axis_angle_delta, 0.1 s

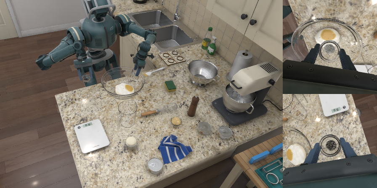R 448 -326 226, 49 -12 -86, -24 -97 1, 57. L 536 12 190, -10 -23 -97, 91 -41 0, 57. Base. Camera 1566 -745 1240, -56 44 -70, 58 81 5

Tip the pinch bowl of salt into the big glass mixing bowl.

right position: 0.0 0.0 0.0; gripper: 4.8
left position: -1.6 -3.4 0.4; rotation: -0.92 0.40 0.00 9.8; gripper: 4.7
base: 0.0 0.0 0.0
